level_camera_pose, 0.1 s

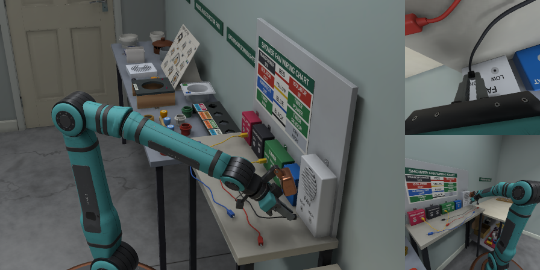R 270 954 1328, 74 68 4, -6 0 100, 14. Camera 1019, 0 46 89, 100 0 0
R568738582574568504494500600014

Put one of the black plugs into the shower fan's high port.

R572741580572567516478500598000
